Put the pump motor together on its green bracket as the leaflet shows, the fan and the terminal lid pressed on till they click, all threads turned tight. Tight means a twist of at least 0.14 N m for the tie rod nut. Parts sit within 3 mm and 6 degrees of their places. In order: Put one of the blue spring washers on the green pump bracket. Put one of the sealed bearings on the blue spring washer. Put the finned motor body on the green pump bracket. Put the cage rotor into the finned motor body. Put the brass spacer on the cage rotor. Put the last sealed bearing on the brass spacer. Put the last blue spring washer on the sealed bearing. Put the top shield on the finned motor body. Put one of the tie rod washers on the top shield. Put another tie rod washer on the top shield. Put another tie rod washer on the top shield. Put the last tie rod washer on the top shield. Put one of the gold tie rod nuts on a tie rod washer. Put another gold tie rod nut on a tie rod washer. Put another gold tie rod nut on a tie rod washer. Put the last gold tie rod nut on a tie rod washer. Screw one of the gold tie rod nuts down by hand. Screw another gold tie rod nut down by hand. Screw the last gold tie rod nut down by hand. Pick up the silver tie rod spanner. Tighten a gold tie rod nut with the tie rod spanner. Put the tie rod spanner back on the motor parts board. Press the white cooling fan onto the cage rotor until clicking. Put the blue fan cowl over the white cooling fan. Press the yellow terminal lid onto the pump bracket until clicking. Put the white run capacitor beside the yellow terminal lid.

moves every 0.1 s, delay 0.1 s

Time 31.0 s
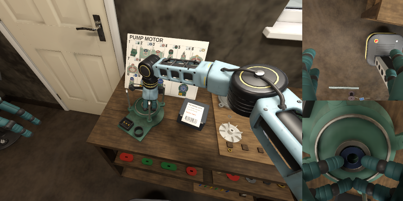C549 R499623350500600500506500600021t519481609i519519609m481508608r481492608e556551301 L402579295500600500600500497112t519566631i519434631m481434631r481566631e373558233 E502548

Rt500494501i500507501r500487501
Rt500495501m500507500
Ri500503501
Ri500503501
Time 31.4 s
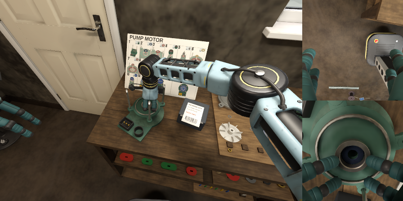C549 R499623350500600500506500600035t519474610i519525610m481525610r481475610e556551301 L402579295500600500600500497112t519566631i519434631m481434631r481566631e373558233 E502548

Rt500499500
Rt500500499
Rt500501500i500503502
Rt500500501
Rt500500501
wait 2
R501492499i500503502
R501482499
R501469499i500501500e501483499
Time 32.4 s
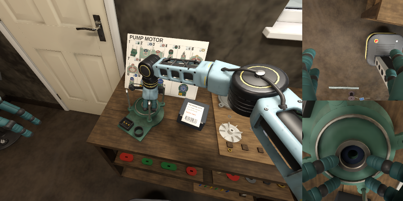C549 R499622350500600500506500600036t519474611i519526611m481526610r481474610e556551301 L402579295500600500600500497112t519566631i519434631m481434631r481566631e373558233 E502548

R501461498i500499499e500478499
R501458498
R501462498
R501473499
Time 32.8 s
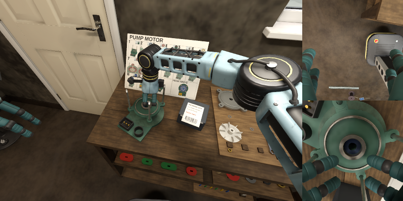C549 R499612350500600500507500600036t519474611i519526611m481526610r481474610e557545301 L402579295500600500600500497112t519566631i519434631m481434631r481566631e373558233 E502548

hold
hold
hold
hold
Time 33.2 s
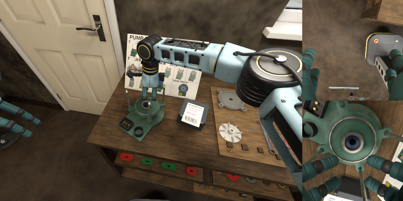C549 R499606350500600500506500600036t519474611i519526610m481526610r481474610e557542300 L402579295500600500600500497112t519566631i519434631m481434631r481566631e373558233 E502548

hold
Rt500498502i500501502m500502502r500498502
Rt500489512i500510512m500510512r500490512
Rt500476518i500525519m500525519r500475519
Rt500469517i500533518m500533518r500467518
Rt500472508i500528510m500528510r500472510
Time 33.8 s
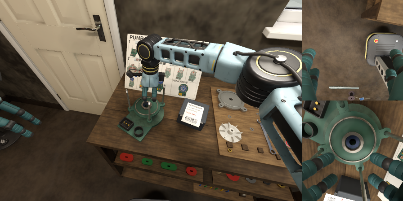C549 R499605350500600500506500600058t519462623i519536622m481536621r481464622e557542300 L402579295500600500600500497112t519566631i519434631m481434631r481566631e373558233 E502548

Rt500484502i500518503m500518503r500482503
Ri500508500
Rt500498500
hold
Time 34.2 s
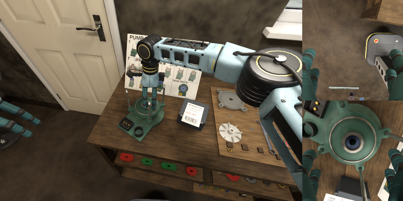C549 R499605350500600500506500600112t519434631i519565632m481565631r481434631e557542300 L402579295500600500600500497112t519566631i519434631m481434631r481566631e373558233 E502548

E493499
E471495
E438489
E404483
E379478
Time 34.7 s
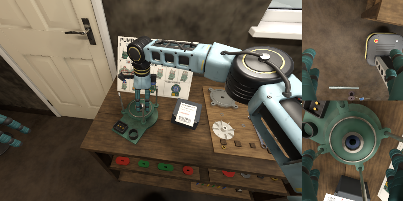C548 R486606349500600500496500600112t519434631i519566631m481566631r481434631e550542306 L396580284500600500600500508112t519566631i519434631m481434631r481566631e373558219 E496547

E367476
E370477
E387480
E418485
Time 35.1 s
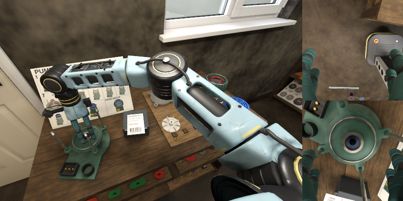C543 R434608329500600500451500587112t519434631i519566631m481566631r481434631e510544319 L382582231500600500586500552112t519566631i519434631m481434631r481566631e392560162 E469543

hold
hold
hold
R502499500
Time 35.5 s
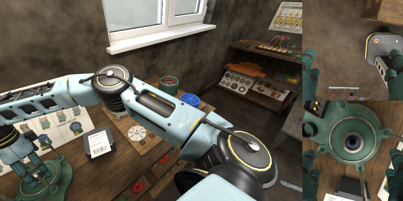C539 R404609299500600500424500565112t519434631i519566631m481566631r481434631e478545316 L389583190500600500563500578112t519566631i519434631m481434631r481566631e421562129 E449539

hold
hold
hold
R502484500t500510500i500491500m500491500r500510500
R503469501t500512500i500488500m500488500r500512500
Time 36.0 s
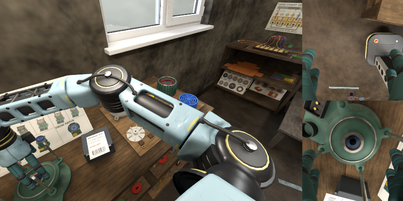C539 R403609299500600500424500565112t519434631i519565632m481566631r481434632e478545316 L389583189500600500562500578112t519566631i519434631m481434631r481566631e422562128 E449539

R508454505t500510499m500489499r500510499
R515449511t500510499i500491499m500490499r500509499
R528454521t500511499i500490499m500489499r500510499e525475520
R541465530t500512500i500490500m500488500r500511500e536477530
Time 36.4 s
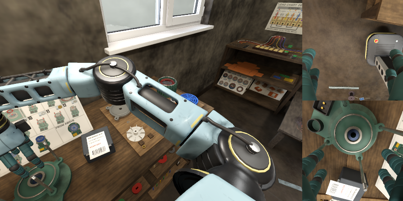C539 R406595301499600500424500565086t519450631i519552631m481551631r481448631e480540318 L389583189500600500562500578112t519566631i519434631m481434631r481566631e422562128 E449539

R552482537t500513500i500489500m500487500r500512500
R558498542t500513500i500488500m500487500r500512500
R560509544500499499500t500512500i500489500m500488500r500512500
R561516544t500512500i500489500m500488500r500512500
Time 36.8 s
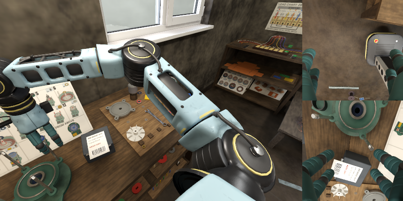C539 R421589312499600500424499565057t519466631i519539631m481536631r481462631e494534329 L389583189500600500562500578112t519566631i519434631m481434631r481566631e421562128 E449539

R561518544t500505500i500488500m500489500r500512500e559508530
R561520544t500505500i500490500m500495500r500505500e560510525
R561520544499499499500i500494500m500496500r500505500e560511520
R562520544i500497499m500497499r500504499
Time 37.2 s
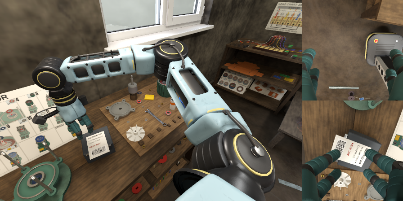C539 R439595326499600500423499564036t519475631i519527632m481526631r481473631e513537340 L389583189500600500562500578112t519566631i519434631m481434631r481566631e421562128 E449539

R562520544t500505499i500492498m500491498r500510498
R562520544t500500501i500499500m500499500r500502500
R561520544t500499501
R561520544r500497501
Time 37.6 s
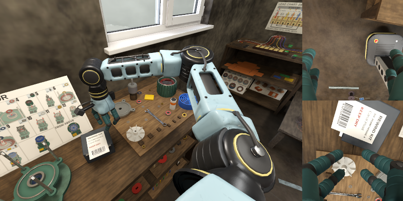C539 R458601341499600499423499564029t519477631i519522631m481522630r481478630e533542344 L389583189500600500562500578112t519566631i519434631m481434631r481566631e421562128 E449539

R561521543501499499500
R561521543t500500499
R561521543
R561520544
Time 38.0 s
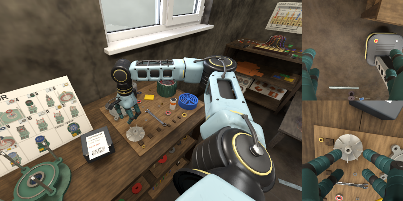C539 R476607354499600500422499563032t519476631i519524631m481524631r481476631e551549343 L389583189500600500562500578112t519566631i519434631m481434631r481566631e421562128 E449539

R561520544500499499500
R561520544
R561520544
R561520544
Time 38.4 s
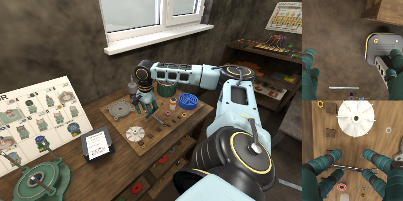C539 R495614369499600499422500562032t519476631i519524631m481524631r481476631e564554338 L389583189500600500562500578112t519566631i519434631m481434631r481566631e421562128 E449539

R562520544
R561520544501499499500
R558519541
R552516537
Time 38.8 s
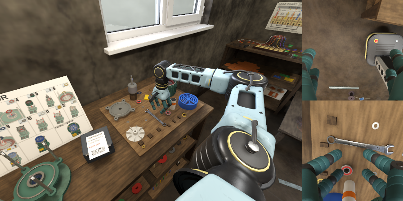C539 R513620383499600499422500562032t519476631i519524631m481524631r481476631e571557334 L389583189500600500562500578112t519566631i519434631m481434631r481566631e421562128 E449539

R537511525
R521506514
hold
hold
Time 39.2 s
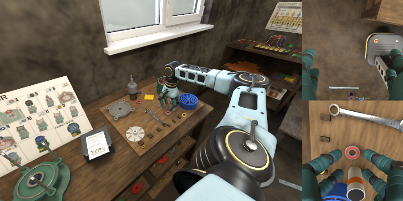C539 R524623390499600499421500562032t519476631i519524631m481524631r481476631e573558333 L389583189500600500562500578112t519566631i519434631m481434631r481566631e421562128 E449539

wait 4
R500500499
hold
hold
R499510498
R499520497
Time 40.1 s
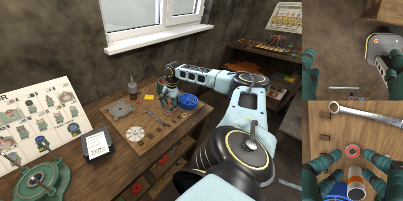C539 R525624391500600500421500562032t519476631i519524631m481524631r481476631e573558333 L389583189500600500562500578112t519566631i519434631m481434631r481566631e421561128 E449539

R499529497501500499500
R500531498
R500526499
R501519499
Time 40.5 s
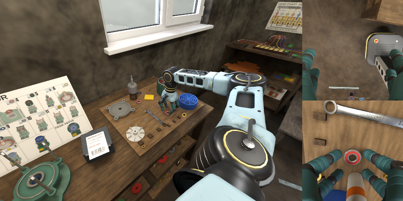C539 R524630390500600500421500562032t519476631i519524631m481524631r481476631e572558334 L389583189500600500562500578112t519566631i519434631m481434631r481566631e421561128 E449539

hold
R501505499
hold
hold
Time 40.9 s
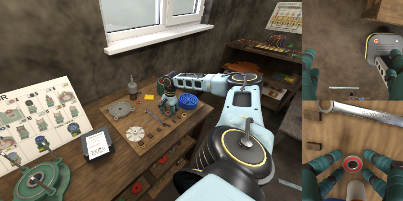C539 R524636390501600500421500562032t519476631i519524631m481524631r481476631e571558334 L389583189500600500562500578112t519566631i519434631m481434631r481566631e421562128 E449539

hold
hold
Rt500504500i500495500m500496500r500505500
hold
Rt500504500i500495500m500496500r500505500
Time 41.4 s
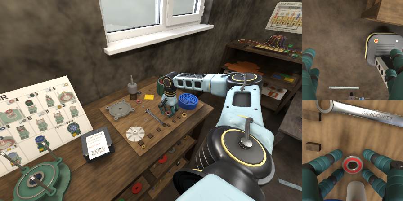C539 R524636390500600501421500562028t519478631i519522631m481522631r481478631e571558334 L389583189500600500562500578112t519566631i519434631m481434631r481566631e421561128 E449539

Rt500504500i500495500m500496500r500505500
Rt500504500i500495500m500496500r500505500
Rt500504500i500495500m500496500r500505500
Rt500504500i500494500m500496500r500505500
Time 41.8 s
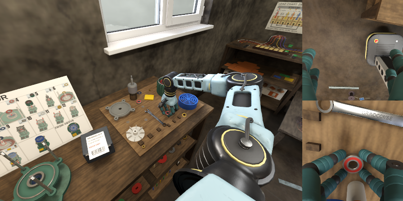C539 R524636390500600501421500562019t519483631i519517631m481518631r481483631e571558334 L389583189500600500562500578112t519566631i519434631m481434631r481566631e421561128 E449539

Rt500504501i500499500m500495501r500501500
Rt500502500m500501500r500500499
Rt500502499i500493498m500495498r500507498
Ri500492497m500494497r500509497
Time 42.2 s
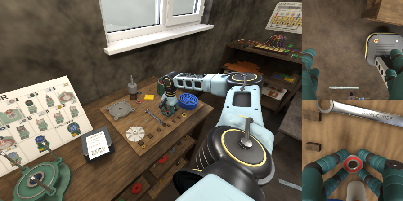C539 R524636390500600501421500562014t519486631i519516632m481516632r481484632e571558334 L389583189500600500562500578112t519566631i519434631m481434631r481566631e421561128 E449539

hold
Rt500502499r500506498
Ri500494498
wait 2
E507502
E529505
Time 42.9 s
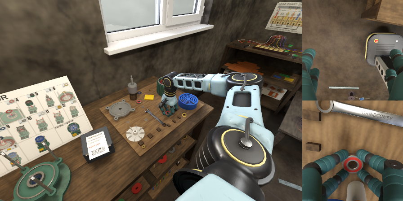C539 R524636390500600501421500562012t519486631i519514631m481515631r481485631e571558334 L389583189500600500562500578112t519566631i519434631m481434631r481566631e421561128 E449539

E561510
E595515
E621519
E634521
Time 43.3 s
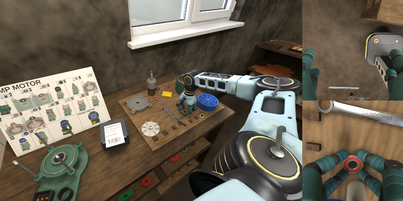C541 R557636382501600500436500577012t519486631i519514631m481515631r481485631e591557317 L383582213500600500577500564112t519566631i519434631m481434631r481566631e402561147 E461541

E634521
E619519
E591515
E555509
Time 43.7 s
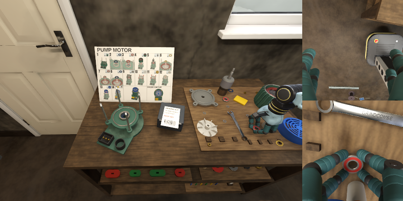C546 R631634328501600500487500599012t519486631i519514631m481515631r481485631e625555255 L393580279500600500599500512112t519566631i519434631m481434631r481566631e373559213 E493546

hold
hold
hold
hold
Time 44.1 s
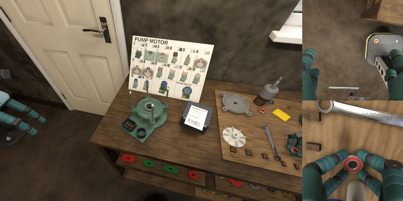C548 R647633302501600500506500600012t519486631i519514631m481515631r481485631e628555232 L404579299500600500600500493112t519566631i519434631m481434631r481566631e373558238 E504548

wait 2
R499495500
R497490500
R489486503500501500500
R478484506
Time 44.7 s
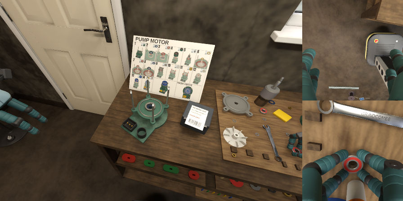C548 R647632302501600500506500600012t519486631i519514631m481515631r481485631e628555231 L404579299500600500600500493112t519566631i519434631m481434631r481566631e373558238 E504548

R464482511500502501500
R452480515500503501500
R443478519500504500500
R437477520500504500500
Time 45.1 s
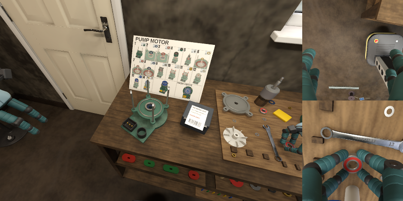C548 R638627305500600500508500600012t519486631i519514631m481515631r481485631e628554231 L404579299500600500600500493112t519566631i519434631m481434631r481566631e373558238 E504548

R434476521500505500500
R433476521500505501500
R433476521500505501500
R433477521500504501500e495490534 Le500500501
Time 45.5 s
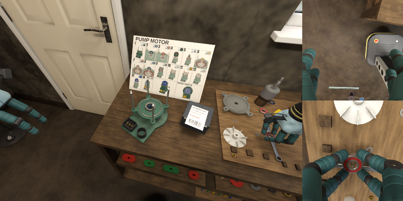C548 R615619312501600500514500599012t519486631i519514631m481515631r481485631e627553236 L404579299500600500600500493112t519566631i519434631m481434631r481566631e373558238 E504548

R433477520500504501500e492488538
R433476520500504501500
R433476520500505501500
R433476521500505501500
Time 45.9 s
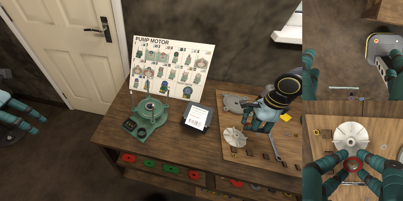C548 R594611319501600500519500598012t519486631i519514631m481515631r481485631e625550248 L404579299500600500600500493112t519566631i519434631m481434631r481566631e373558238 E504548

R433476521500505501500
R433477521500504501500
R433476521501504501500e470483547
R433476521501504501500
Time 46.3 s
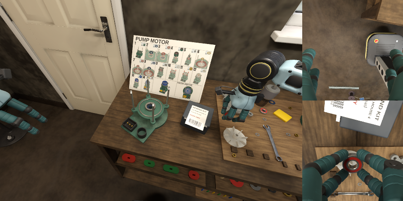C548 R573604326500600499524500597012t519486631i519514631m481515631r481485631e619546263 L405579299500600500600500493112t519566631i519434631m481434631r481566631e373558238 E504548

R433476521501505500500
R433476521501505500500
R433477521500505501500
R433477521500504501500e450487537
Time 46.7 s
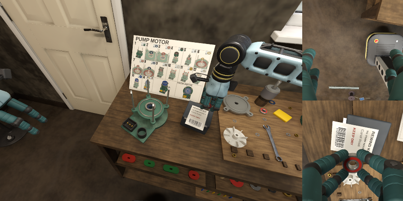C548 R552596333501600500529500596012t519486631i519514631m481515631r481485631e607541278 L405579299500600500600500493112t519566631i519434631m481434631r481566631e373558238 E504548

R433477520501504501500e446487534
R433477520501504501500e442487530
R433480521501505501500e438490527
R433485521501505501500e434493523
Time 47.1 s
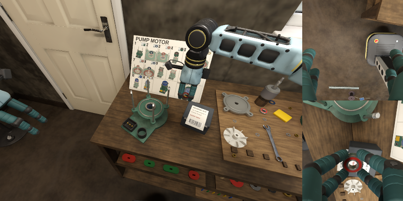C548 R530589340500600499534501594012t519486631i519514631m481515631r481485631e591537289 L405579299500600500600500493112t519566631i519434631m481434631r481566631e373558238 E504548

R436496520501504501500
R441509519502504501500
R449527517t500503499i500495499
R458542514502503500500
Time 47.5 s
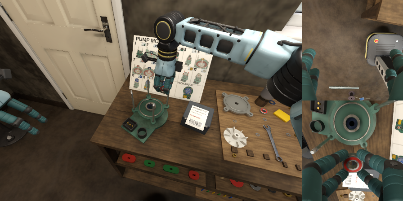C548 R512588346500600499538501593012t519486631i519514631m481515631r481485631e570536296 L405580299500600500600500493112t519566631i519434631m481434631r481566631e373558238 E504548

R468552510
R478555507501502500500
R487551504
R495543502e489519501
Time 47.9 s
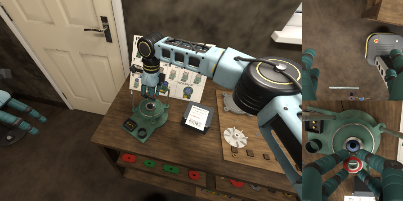C548 R500602349501600499540501591012t519486630i519514632m481515631r481485631e556544298 L405579299500600500600500493112t519566631i519434631m481434631r481566631e373558238 E504548

R499529500e496512500
R502516500
hold
hold
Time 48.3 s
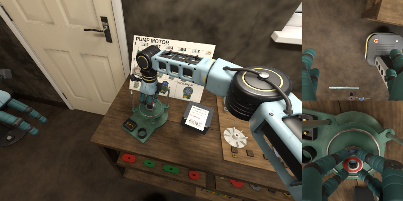C548 R498614350500600500541500591012t519486630i519514632m481515631r481485631e554549298 L405580299500600500600500493112t519566631i519434631m481434631r481566631e373558238 E504548

hold
hold
R501499499
hold
hold
R502499499
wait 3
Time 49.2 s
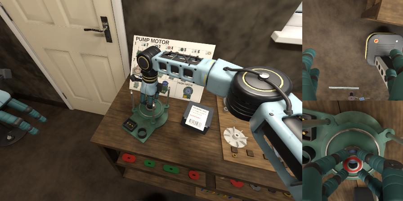C548 R498614350500600500541500591012t519486630i519514632m481515631r481485631e554550298 L405580299500600500600500493112t519566631i519434631m481434631r481566631e373558238 E504548

hold
R501502498
R502505497
R502507497
R502508497501500501500
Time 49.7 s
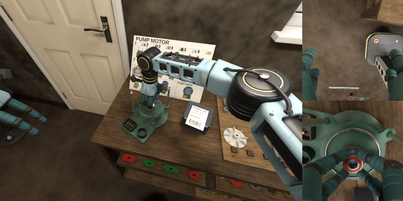C548 R499615350500600500541500591012t519486630i519514632m481515631r481485631e555550298 L405580299500600500600500493112t519566631i519434631m481434631r481566631e373558238 E504548

R501508498
R501507498
R501505499
hold
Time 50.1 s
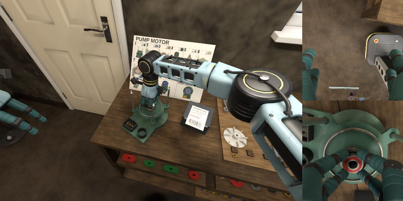C548 R499618350500600501541500591012t519486630i519514632m481515631r481485631e556551298 L405580299500600500600500493112t519566631i519434631m481434631r481566631e373558238 E504548

Ri501494498m501496499r501506498
hold
hold
R501501499
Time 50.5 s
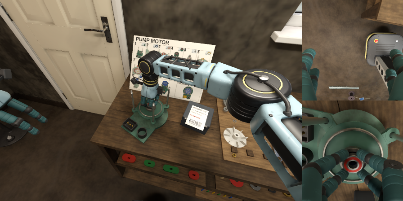C548 R499618350500600501541500591011t519487630i519514631m481516631r481485631e555551299 L405580299500600500600500493112t519566631i519434631m481434631r481566631e373558238 E504548

R501500499
hold
R501501499
hold
R501502499
hold
Ri501494498m501495498r501506498
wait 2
Rt500501499i500497499m500498499r500503499
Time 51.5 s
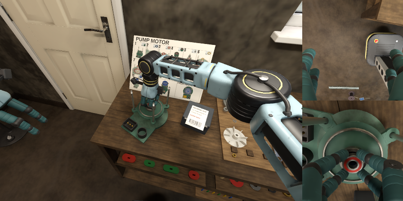C548 R499618350500600501541500591011t519486630i519514631m481515631r481485631e555551299 L405580299500600500600500493112t519566631i519434631m481434631r481566631e373558238 E504548

Rt500501500i500501500m500501500r500501500
Rt500498500i500503500m500502500r500498500
Rt500496500i500505500m500504500r500495500
Rt500493500i500508500m500506500r500492500
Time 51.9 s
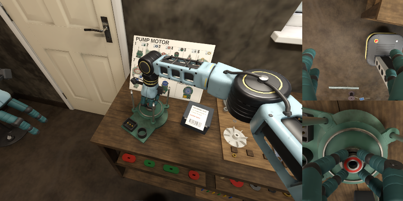C548 R499618350500600501541500591013t519486630i519515631m481517631r481485631e555551299 L405580299500600500600500493112t519566631i519434631m481434631r481566631e373558238 E504548

Rt500494500i500509500m500507500r500492500
Ri500508501m500507501r500492501
Ri500505500m500502500r500496500
Ri500501500m500499500r500500501
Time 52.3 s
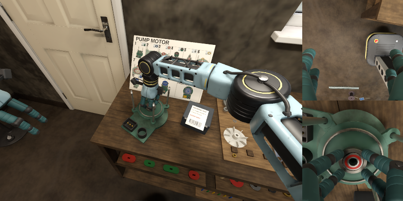C548 R499618350500600501541500591028t519479630i519523631m481523631r481478631e555552298 L405580299500600500600500493112t519566631i519434631m481434631r481566631e373558238 E504548

Rt500499501i500498500
Rr500502500
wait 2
R500485499t500494500i500506500m500506500r500494500 Lt500494500i500506500m500506500r500494500
R501470498500499500500t500485500i500515500m500515500r500485500 L501499499t500488500i500512500m500512500r500488500
R504451496501495500500 Lt500488500i500512500m500512500r500488500
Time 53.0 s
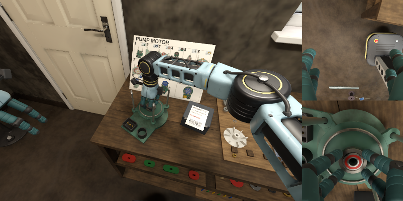C548 R499618350500600501541500591031t519476631i519523631m481523631r481477631e555551298 L405580299500600500600500493112t519564631i519435631m481435631r481565631e373558238 E504548

R507441493501490499500m500509500e512469496 Lt500489500i500511500m500511500r500489500
R511439489502485499500e516467496 Lt500489500i500511500m500511500r500489500
R513443486503481498500e519467494 Lt500489500i500511500m500511500r500489500
R515453485504478499500e523473494 Lt500489500i500511500m500511500r500489500
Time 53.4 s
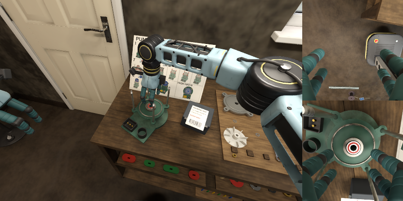C548 R500601349500600502533498594057t519463631i519536631m481536631r481464631e559543298 L405579299500600500600500493083t519549631i519450631m481450631r481550631e373558238 E504548

R516462485504476499500e526480493 Lt500496500i500510500m500510500r500490500
R517472484504476499500 Lt500496500i500504500m500504500r500496500
R517479484504476499500 Lt500500499i500500499m500500499r500500499
R516486484504476499500 Lt500491499i500512499m500512499r500488499
